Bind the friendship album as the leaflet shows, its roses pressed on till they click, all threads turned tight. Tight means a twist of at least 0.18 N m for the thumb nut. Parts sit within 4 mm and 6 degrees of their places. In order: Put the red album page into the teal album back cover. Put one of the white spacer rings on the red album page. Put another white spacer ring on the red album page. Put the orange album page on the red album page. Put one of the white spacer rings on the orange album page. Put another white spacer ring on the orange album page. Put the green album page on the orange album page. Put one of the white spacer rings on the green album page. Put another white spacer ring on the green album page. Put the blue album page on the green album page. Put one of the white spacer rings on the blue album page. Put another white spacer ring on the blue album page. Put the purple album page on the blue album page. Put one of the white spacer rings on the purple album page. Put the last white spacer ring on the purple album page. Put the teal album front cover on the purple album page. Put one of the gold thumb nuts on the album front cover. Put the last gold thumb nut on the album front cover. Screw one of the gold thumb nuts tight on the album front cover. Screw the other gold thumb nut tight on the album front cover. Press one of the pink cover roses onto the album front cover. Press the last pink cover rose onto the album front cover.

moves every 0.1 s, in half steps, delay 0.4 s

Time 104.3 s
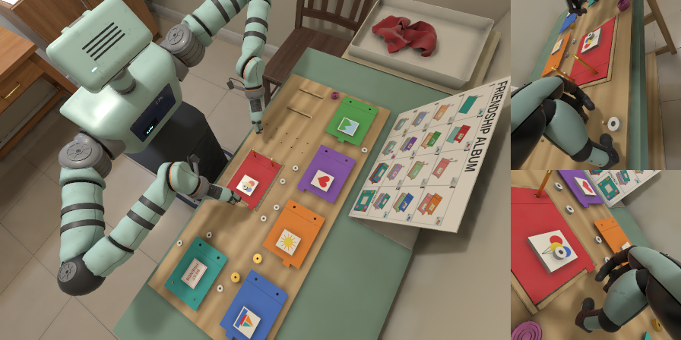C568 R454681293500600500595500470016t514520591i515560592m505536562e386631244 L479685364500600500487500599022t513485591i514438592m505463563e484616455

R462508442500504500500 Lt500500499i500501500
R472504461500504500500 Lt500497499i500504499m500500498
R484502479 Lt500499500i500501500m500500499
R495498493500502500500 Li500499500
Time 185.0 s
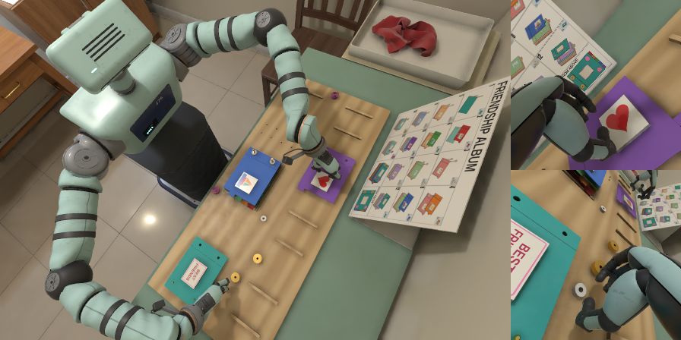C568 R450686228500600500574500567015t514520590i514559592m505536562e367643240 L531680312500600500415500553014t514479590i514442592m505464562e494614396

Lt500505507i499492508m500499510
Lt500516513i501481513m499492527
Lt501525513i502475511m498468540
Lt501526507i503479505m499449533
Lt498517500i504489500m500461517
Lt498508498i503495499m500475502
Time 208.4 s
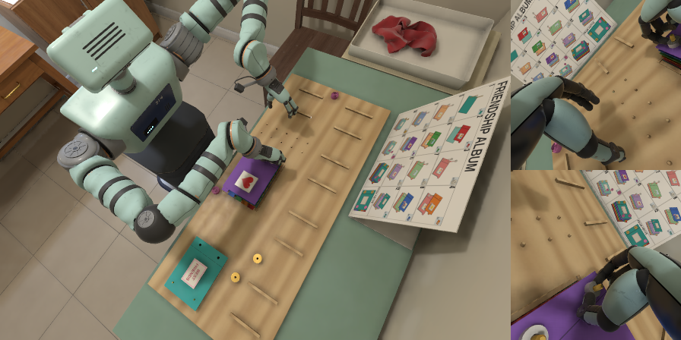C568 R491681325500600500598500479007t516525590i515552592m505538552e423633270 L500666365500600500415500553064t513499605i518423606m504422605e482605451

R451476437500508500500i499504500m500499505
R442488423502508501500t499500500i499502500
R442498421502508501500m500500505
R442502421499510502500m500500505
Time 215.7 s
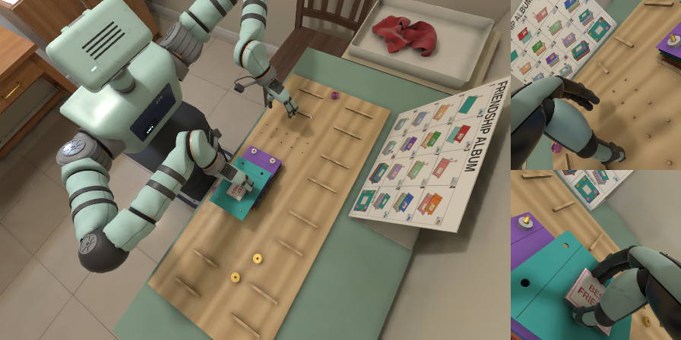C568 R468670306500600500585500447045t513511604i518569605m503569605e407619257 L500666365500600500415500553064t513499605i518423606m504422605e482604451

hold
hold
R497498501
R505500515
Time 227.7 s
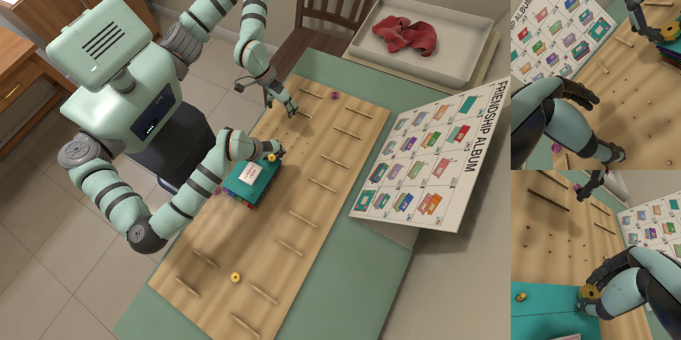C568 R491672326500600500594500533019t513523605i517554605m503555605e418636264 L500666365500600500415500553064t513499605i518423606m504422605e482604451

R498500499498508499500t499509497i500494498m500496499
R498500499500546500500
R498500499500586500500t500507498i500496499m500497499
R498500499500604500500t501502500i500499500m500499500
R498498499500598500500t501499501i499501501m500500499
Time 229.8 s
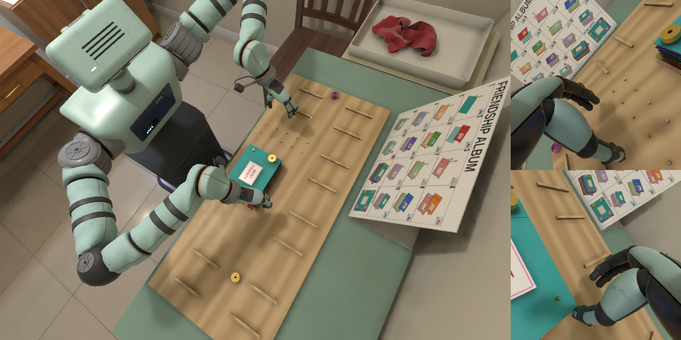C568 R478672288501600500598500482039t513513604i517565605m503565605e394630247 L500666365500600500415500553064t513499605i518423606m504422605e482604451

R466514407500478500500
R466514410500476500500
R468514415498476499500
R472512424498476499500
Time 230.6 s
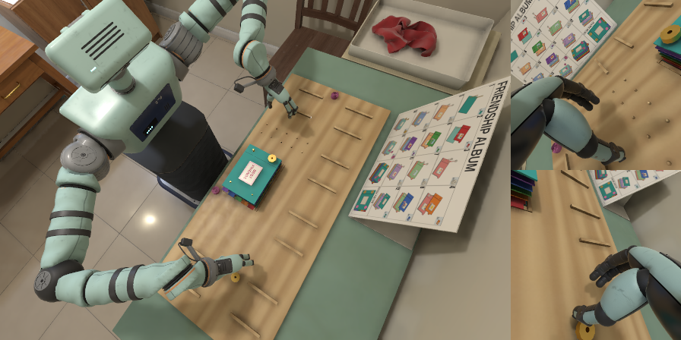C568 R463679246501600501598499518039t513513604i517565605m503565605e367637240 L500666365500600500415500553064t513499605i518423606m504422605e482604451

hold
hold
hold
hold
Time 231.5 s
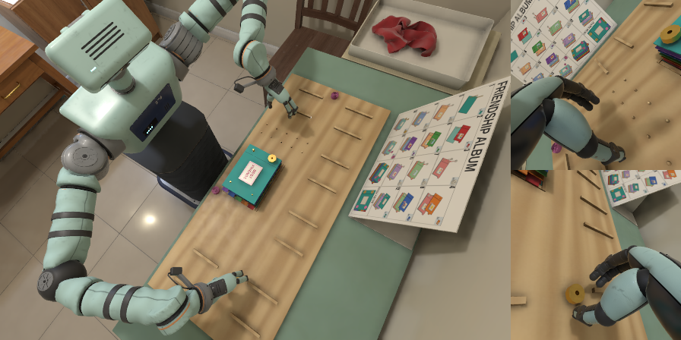C568 R460681237501600500594499533039t513513604i517565605m503565605e366639240 L500666365500600500415500553064t513499605i518423606m504422605e482604451

R501522510
R501524510
R500520504e504506500
R499514502
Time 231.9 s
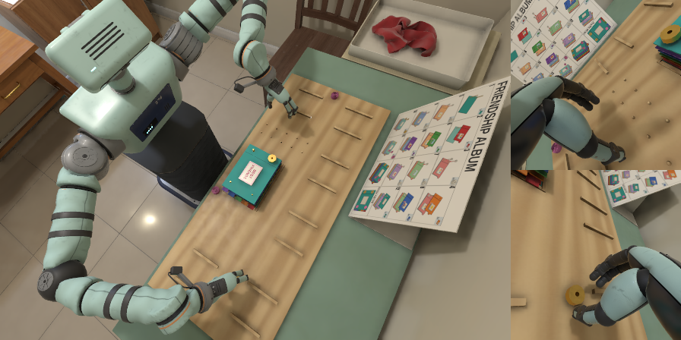C568 R460681237500600500594500533039t513513604i517565605m503565605e366639240 L500666365500600500415500553064t513499605i518423606m504422605e482604451

R497508501
hold
R499498502
Rt500503500i501498500m500497500
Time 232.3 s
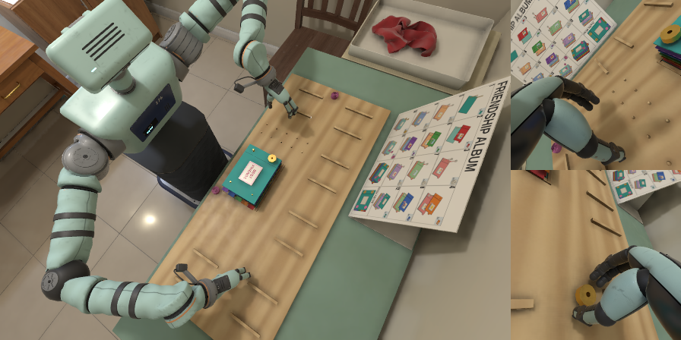C568 R461687238500600500594500533039t513513604i517565605m503565605e367641240 L500666365500600500415500553064t513499605i518423606m504422605e482604451

Rt500505500i501496500m500495500
Rt500505500m500495500
Rt500505500i500496500m500495500
Rt500504500i500496500m500495500
Rt500504500m500495500
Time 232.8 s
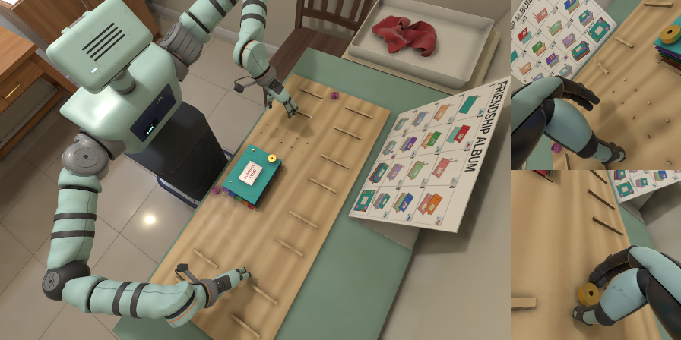C568 R461688238500600500594500533037t513514604i518564605m503563605e367641240 L500666365500600500415500553064t513499605i518423606m504422605e482605451

Rt500504500i500496500m500495500
Rt500504500i500496501m500495500
Rt500499500m501500500
Ri500495500
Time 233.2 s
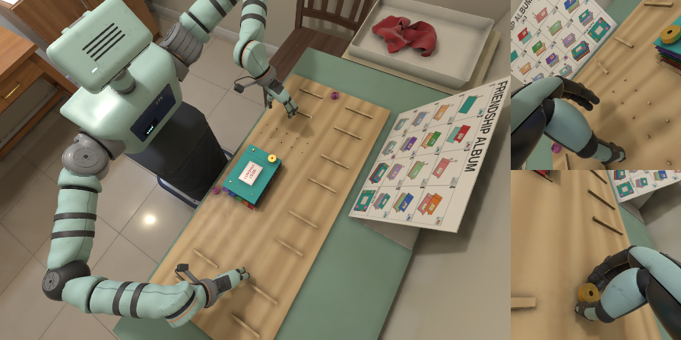C568 R461688238500600500594500533025t513520604i518559605m503557605e367641240 L500666365500600500415500553064t513499605i518423606m504422605e482605451

Rt500506499i500498499m500497499
Rt501512497i499496498m500494498
R498494503t501513497
R500480516t501511497i499495498
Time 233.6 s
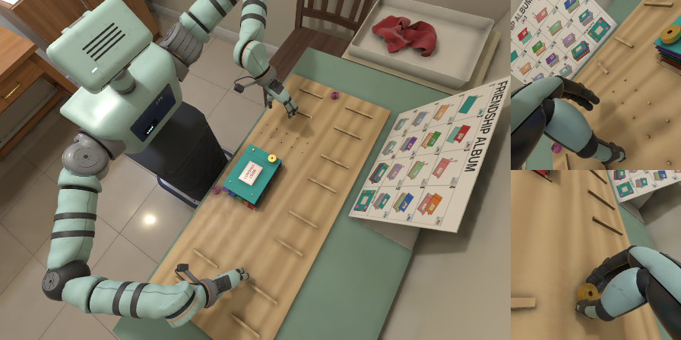C568 R461688238500600500594500533023t513520605i518556606m503555606e367641240 L500666365500600500415500553064t513499605i518423606m504422605e482605451

R505466532t500510498
R509462561
R512466585i500494499
R515468596t500512497i500493499m500495498
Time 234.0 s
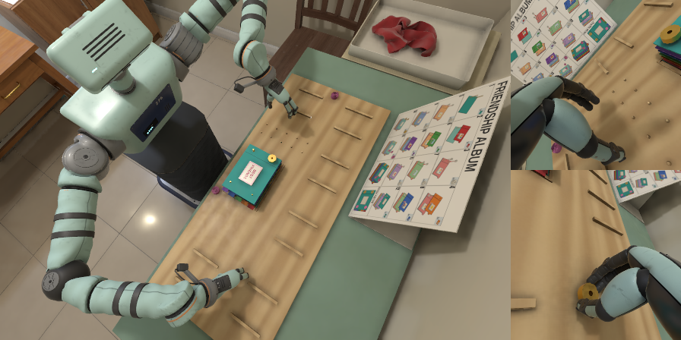C568 R461688239500600500594500533020t513522604i517555605m503554606e367641240 L500666365500600500415500553064t513499605i518423606m504422605e482605451

R515470598t500514496i500492498m500494498
R514472600
R514472600t501514496
R515472598
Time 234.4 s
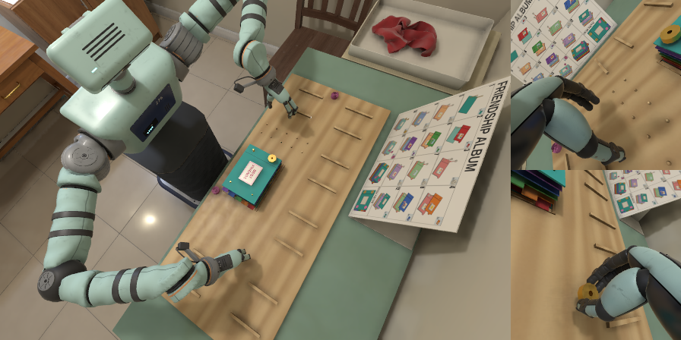C568 R463681253500600499594501533020t513522605i517555605m503554606e368638240 L500666365500600500415500553064t513499605i518423606m504422605e482605451

R515474598
R516474601
R514476600
R514484600
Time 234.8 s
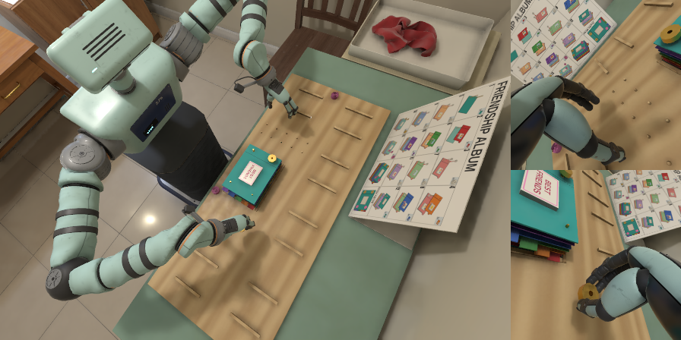C568 R467675275500600499594501533019t513523604i518555605m503554606e376635241 L500666365500600500415500553064t513499605i518423606m504422605e482605451

R516490601
R516492601
R514494600
R511494594
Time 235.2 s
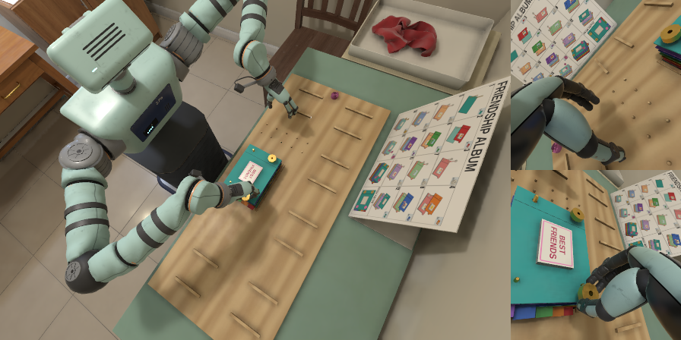C568 R471670298500600499594501533019t513523604i518555605m503554606e389632245 L500666365500600500415500553064t513499605i518423606m504422605e482605451

R510494584
R508496562
R504496541
R500496521t501512497i500493498
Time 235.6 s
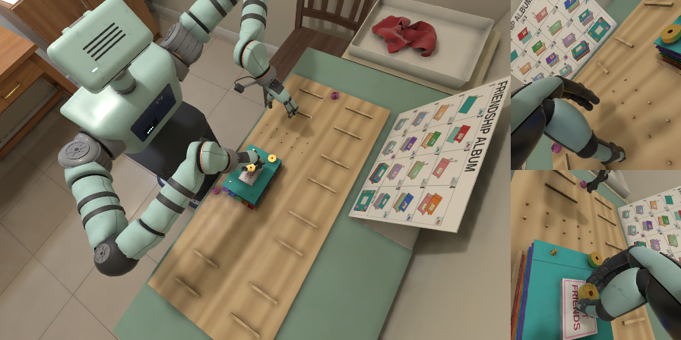C568 R475669320499600499594501533019t513523604i518555605m503554606e405630253 L500666365500600500415500553064t513499605i518423606m504422605e482605451

Rt500509498i500495499m501495499
hold
Rm501495498
hold
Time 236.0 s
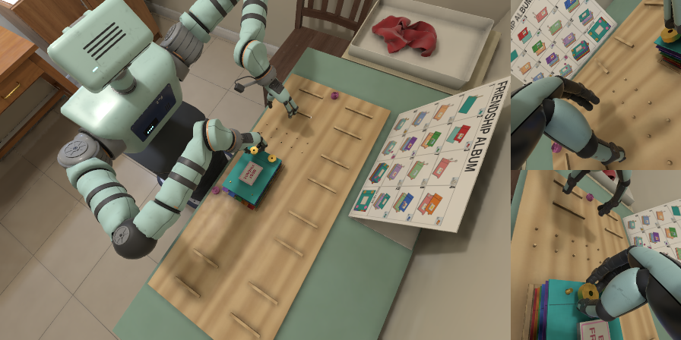C568 R477669333499600500594501533019t513523604i518555605m503554606e415628262 L500666365500600500415500553064t513499605i518423606m504422605e482605451

hold
hold
R497496498
hold
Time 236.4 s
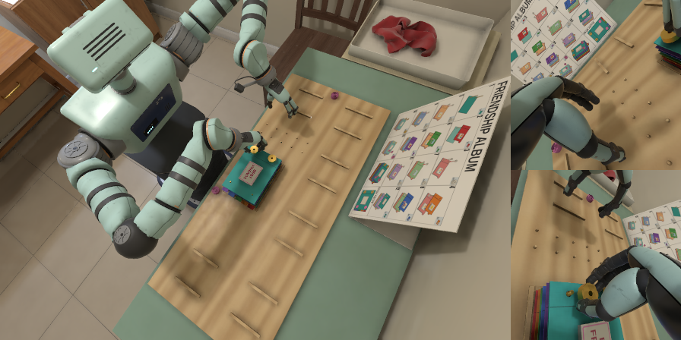C568 R477669333500600500594500533020t513522605i518555605m504554606e415628262 L500666365500600500415500553064t513499605i518423606m504422605e482605451

hold
hold
R494502510
R488508521
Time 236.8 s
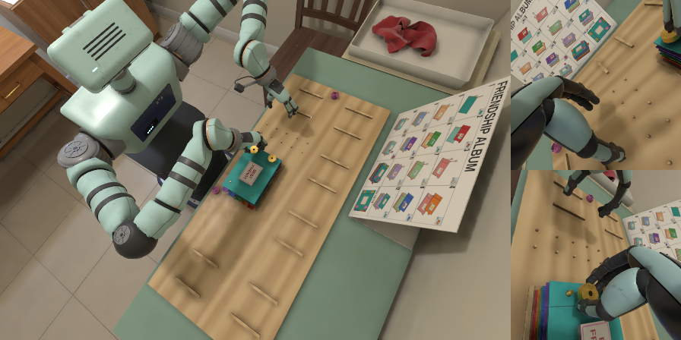C568 R477669333500600500594500533020t513522605i518555605m504554606e415628262 L500666365500600500415500553064t513499605i518423606m504422605e482605451

R491510516
R494508506
R496508500
R497508498
R498504499t501510497
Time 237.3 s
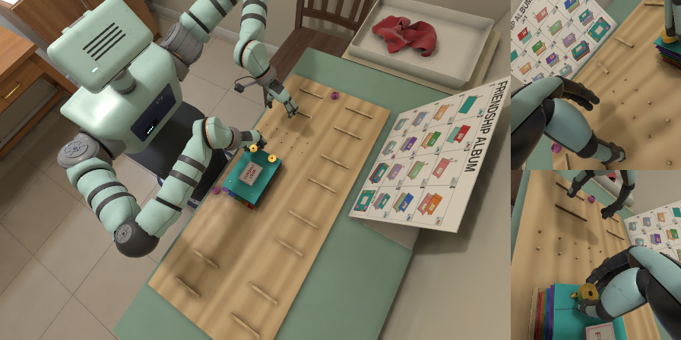C568 R476670335500600500594500533020t513522605i518555605m504554606e416629263 L500666365500600500415500553064t513499605i518423606m504422605e482605451

hold
hold
R497498501 L505490512
R497500501500508500500 L515484527
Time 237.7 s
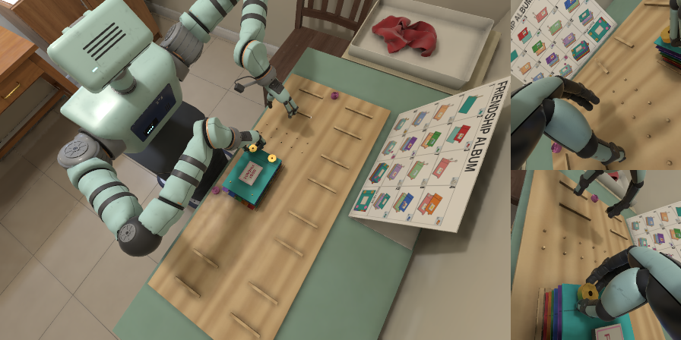C568 R476673335500600500594500533020t513522605i518555605m504554606e417630263 L500666365500600500415500553064t513499605i518423606m504422605e482605451

R497500501500546500500 L524492543
R498500499500586500500t501508499i499496499m500497499 L529502551
R497498501500604500500t500502500i500499500m500499500 L525504544
R498498499498600499500t500499500i500501500m500501500 L517504530
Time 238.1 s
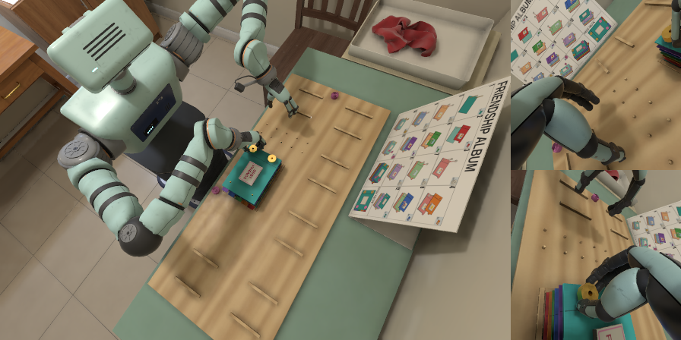C568 R476673336500600500595500532020t513522604i518555605m504554605e417630263 L501665367500600500415500553064t513499605i518423606m504422605e480606454

R498498499498562499500t501498500i500501500m500501500 L508500514
R497496498t501498500i500502500m500502500
R498488496t501498500i500503500m500502500
R495478497499498497500t500504500i500496500m500496500
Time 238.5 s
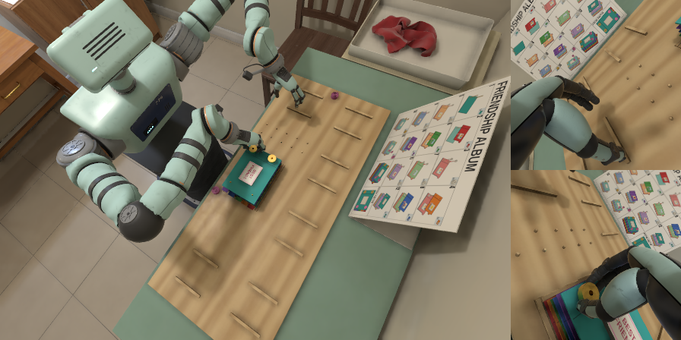C568 R476674336499600501598501479020t512522604i518555605m504555606e422620272 L507666376500600500415500553064t513499605i518423606m504422605e476611462

R493468492504488493500t500506500i500494500m500494500 L496496500
R492466482509476489500t500506500
R489474471511470485500t500505500i500494500m500494500
R488486461512470484500t500505500i500494500m500494500
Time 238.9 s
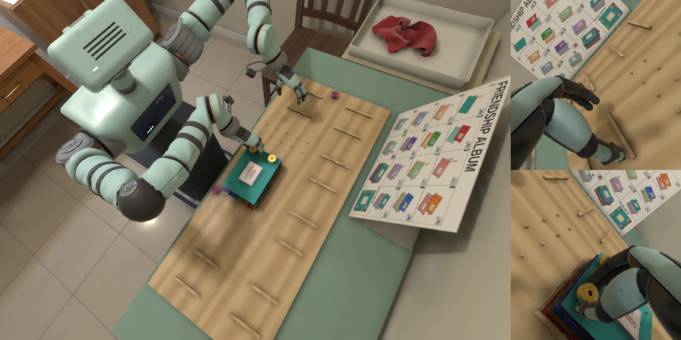C568 R476673335500600500588500453025t513519605i518557606m504557606e425613279 L508666377500600500415500553064t513499605i518423606m504422605e476611463

R488494456512470484500t500505500i500494500m500494500
R488502456511470485500t500505500i500493500m500493499
R487504458511472485500t500505500i499494499
R487506458512472484500t500505500
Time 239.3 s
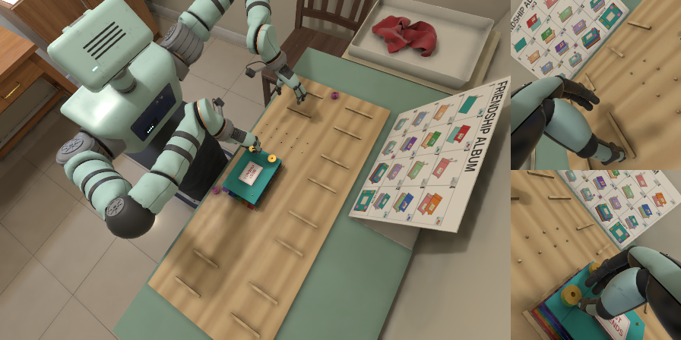C568 R475667332507600506594495468014t513525605i518551606m504550606e418615269 L508666378500600500415500553064t513499605i518423606m504422605e475611463

R488506456512470484500t500505500
R488506456511470485500t500505500
R486506460511470485500t500505498i500496499m500498499
R489506464512470484500t501511496i500492498m500497499
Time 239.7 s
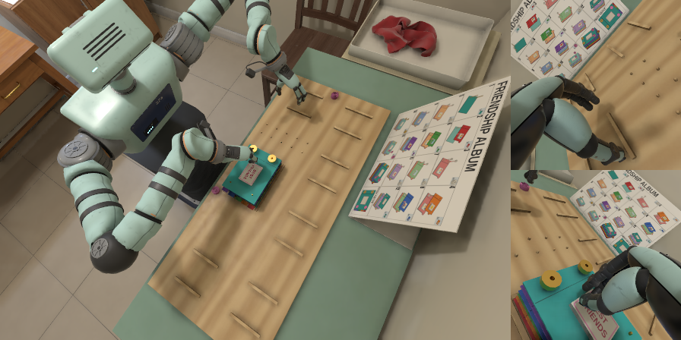C568 R473667322517597517598485489000t513530605i518544606m504543605e404627253 L508666377500600500415500553064t513499605i518423606m504422605e475612464

R493504473512470484500t500504498i500496499m500499500
R495502481511472485500
R497508489508484491500t501503499
R498516499t501505499
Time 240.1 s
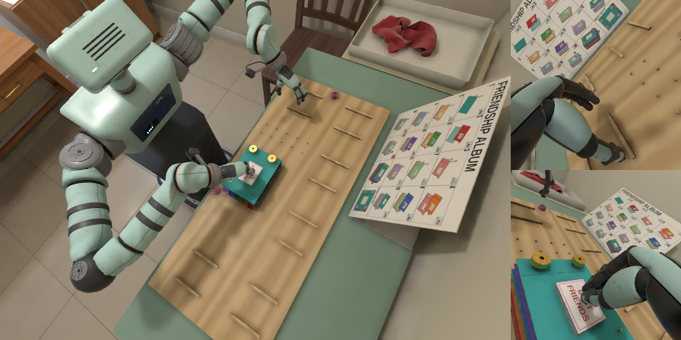C568 R471669313523593529596473510000t513534605i517543606m504542605e388635244 L508666377500600500415500553064t513499605i518423606m504422605e475612464

R498516503
R499510502
R497504501t501504499
Rt501507498i499495498m500499499
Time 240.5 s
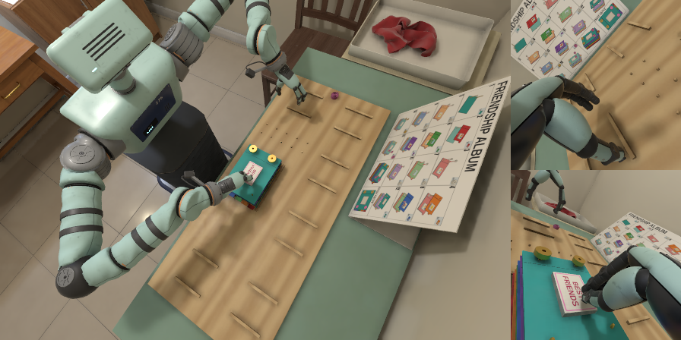C568 R470670309526588540589463525000t512534604i518541605m504541605e379638241 L508666377500600500415500553064t513499605i518423606m504422605e475612464

Rt501510496i499493497m500497498
Rt502511496i499492497
Rt502513495i499490496m500496498 L497496498500498500500t500498500i500502500m500502500
L485496482500492500500t500492500i500507500m500508500
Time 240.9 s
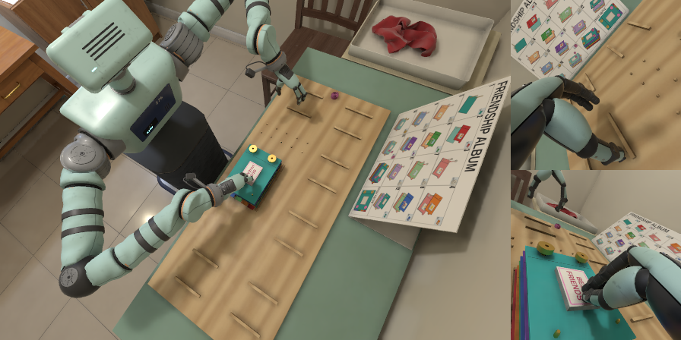C568 R470673309526588541589462525000t512535605i518542605m504541605e379639241 L508666377500600500415500553064t513499605i518423606m504422605e475611463

Rt502511496i499491497 L471494463500486500500t500489500i500511500m500512500
Rt502510496i499493497 L456496440500482500500t500489500i500510500e539454423
L443502426500482500500t500496500i500502500m500501500
Rt503509497i499495498m501497499 L438504419501482498500t500501500i500501500m500502500
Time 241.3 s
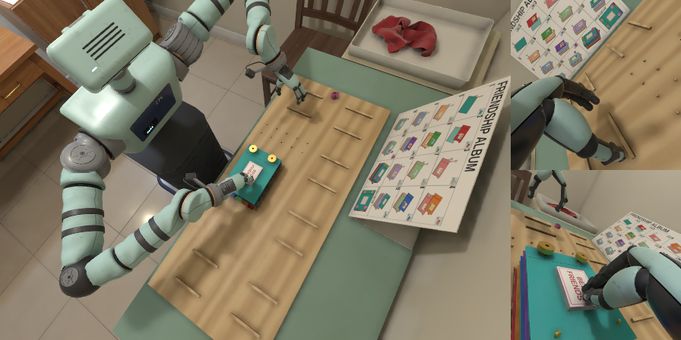C568 R470673309526588541589462525000t512536604i518541605m503541604e379640241 L507666377500600500415500552062t513498605i518424606m504423605e476611463

Rt503510496i499494498 L436504418500482500500t500501500i500501500
L436504418499482502500t500494499i500506499m500504499
Rt503511496i499493497 L438502419500482500500t500498500i500502500m500502500e493452358
Rt503512495i499492496m500496498 L440502424498482499500t500497500i500503500m500502500e479460366
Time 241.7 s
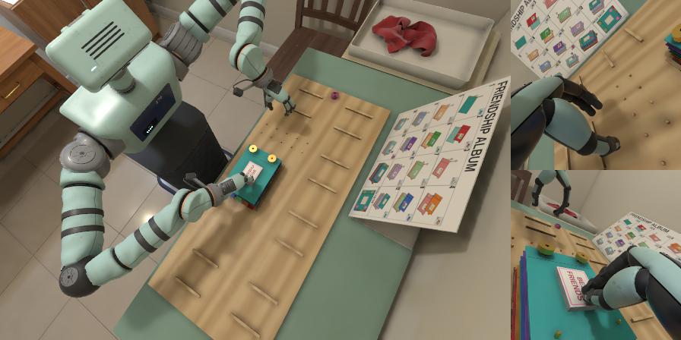C568 R470673309526588541589462525000t511536604i518540605m503541604e379639241 L497667363500600500408500540043t513488605i518433606m504432606e483602448

L446504433497482501500t499500500i500499500m500499500e473474386
L460508452499484502500m500499500
L476510470500484500500m500499500
L489514487
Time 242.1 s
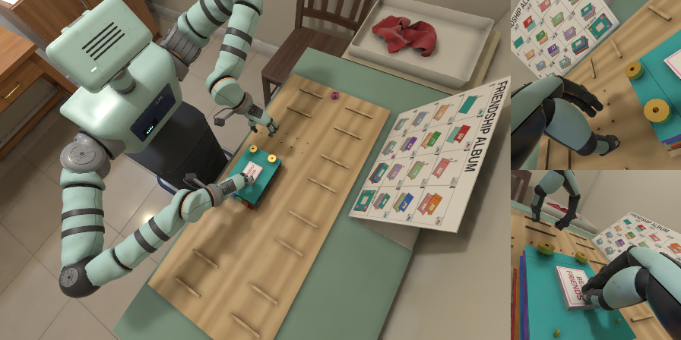C568 R470673309526588541589462525000t512536604i518541605m504541604e379639241 L483668345500600501404500527038t513486604i518436605m504435605e485591417

L497516498t500497500i500503500m500503500
L499512502t500495500i500505500m500505500
L499506502m500505500
Rt502504499i499496499m500498500 Lt500496500i500505500m500505500
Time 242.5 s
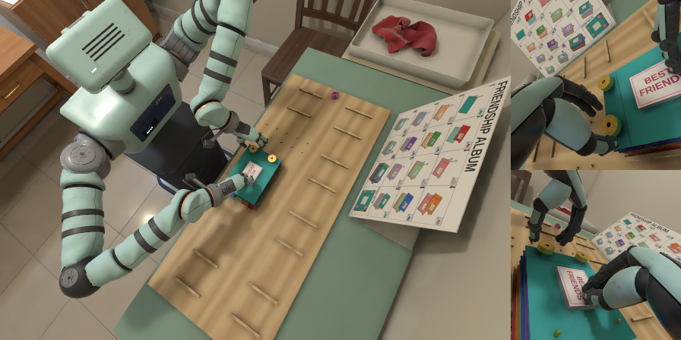C568 R470673309526588541589462525000t512537604i518542605m504541604e379640241 L476671335500600501401500514038t512486604i518436605m504435605e479586396

Rt501501499i500498499m500499500 Lt500496500i500504500m500505500
Lt500496500i500504500m500505500
Rm500499500 Lt500496500i500505500m500505500
Rt501505498i500497499 Lt500496500i500499500m500500499
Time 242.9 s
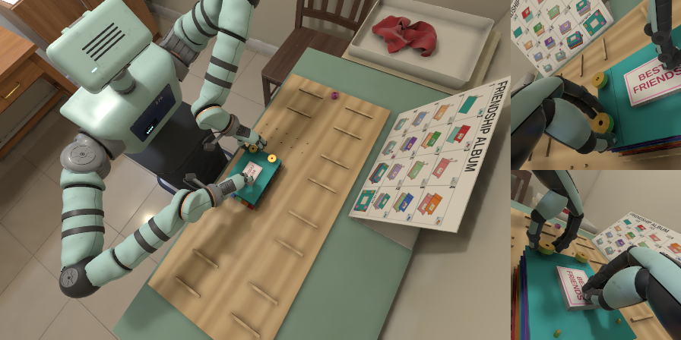C568 R470673309526588541589462525000t512537604i518542605m504541604e379640241 L476673335500600501401500514029t512482604i518440605m504439605e479587393

Rt502510497i499494498m500497499 Lt501500500i500501500m500501500
Rt502514495i499492496m500496498 L499498502500524500500t501494499i499504499m500503499
L499498502499568502500t501489497i499510498m500506499
L498498503499596502500t501484495i499511496m500507497
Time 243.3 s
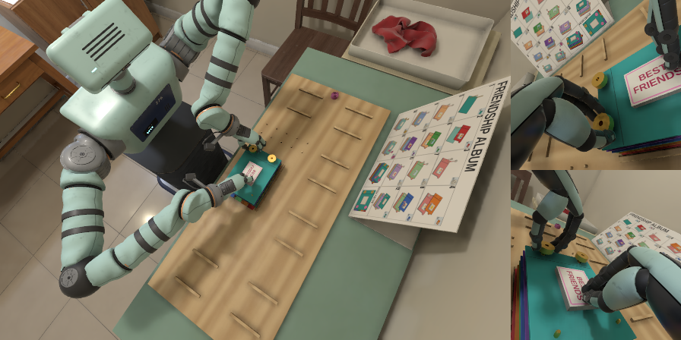C568 R470673309526588541589462525000t512535604i518540605m504541604e379640241 L476673335500600500401500515022t512478605i518444606m504443606e480588393

R501502503499500502500t503511496i498493497 L500498504500606500500i500510497
L498498503500608500500t499485495i500510497m500507497
L498498503499608502500m501507498
Ri498491496 L500498504499604502500
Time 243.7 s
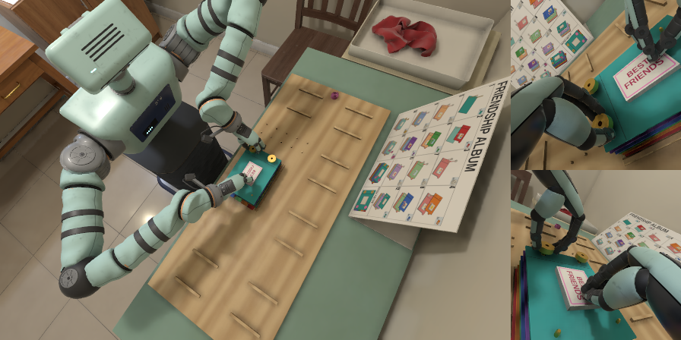C568 R470673309526588541589462525000t511538603i519540605m503541604e379640241 L475673335500600501417499555018t514476604i517446605m503444605e488595406

Rt502507497i499493497m501497499 L501498503497598501500
Rt501500499i500498499m500500501 L502498501499596502500e516550516
L503498499499598502500
L503498499498604503500
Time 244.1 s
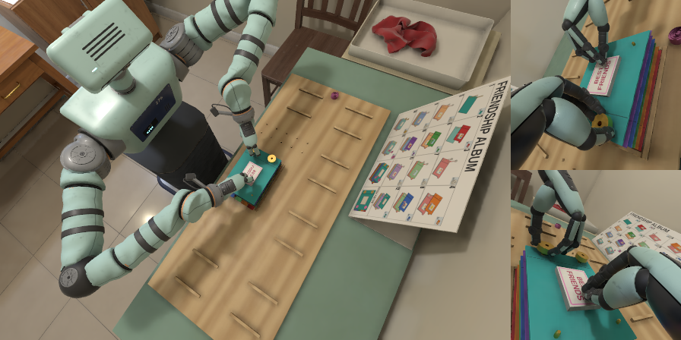C568 R470673309526588541589462525000t511538603i518542605m503541604e379639241 L475673335501600502483498599017t514475604i518446605m503444605e493606425

L500498500498608503500
L500498500501608503500t498490497i499506498m500504498
L501498498501608503500t500498500i500501500m500501500e509528415
L499498497499582502500t500501500i500499500m500499500e504522429
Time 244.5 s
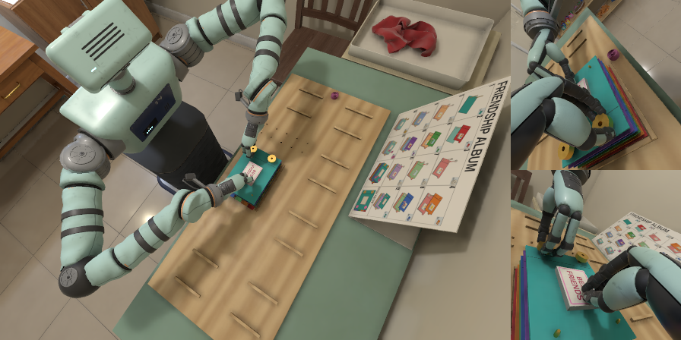C568 R470673309526588540589462525000t511535603i518542605m503541605e379639241 L475673335502600501547498588018t514476604i518446605m504445605e496614426

L497496498500500500500t500501500i500499500m500499500
Ri500499500 L496498500503424499500t499502500i500498500m500498500
L497496501500396500500t499502500i500497500m500497500
L499496502498394499500t499504500i500495500m500495500
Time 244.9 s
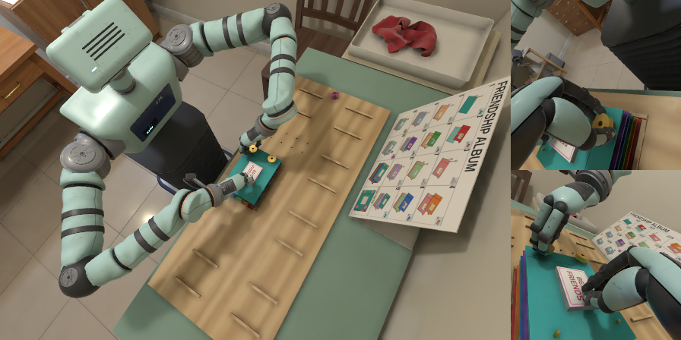C568 R470673309526588540589462525000t512535603i518542605m503541605e379639241 L476673336500600500596500528019t515477604i518445605m504445605e499624413

Ri500498499m500499500 L500498500500394500500t498504500i500495500
L498498499499394502500
L496496500498398499500t499501500e481440505
L496496500498400499500i499500500
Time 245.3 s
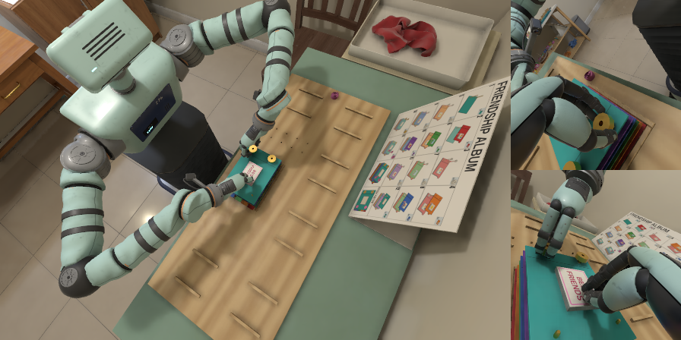C568 R470673309526588541589462525000t512535603i518542606m503541605e379639241 L476674335501600501569499573025t515480605i518443605m504442605e498623420

L497496498498398499500
R499502502 L499496497498394499500
L502496497499392497500
L501496498501392498500t500497500i500503500m500503500
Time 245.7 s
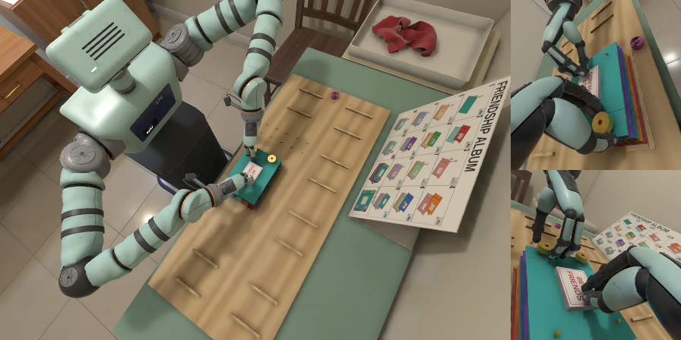C568 R470673309526588541589462525000t512535603i519542605m503541604e379639241 L475674335500600502497498600032t513483605i518438605m504439605e494611427

L500496500501392498500t500495500i500505500m500505500e453436384
L500496500500400496500t500495500m500505500
L500494500500438496500t500495500i500505500m500505500
L499494502502478497500t500496500i501500500m500501500
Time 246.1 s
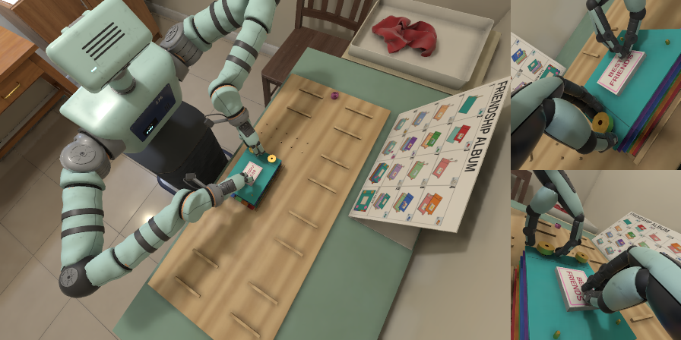C568 R470673309526588541589462525000t512535603i519542605m503540604e379639241 L475674335498600500425499567032t513483605i517439605m504439605e492603415

Lt499500500i500501500
Rt501503500i499498500 Lt500495499i500505499m500503499
Lt501489497i499509498m500505498
Ri499497499 Lt501484495i499512497m500507498
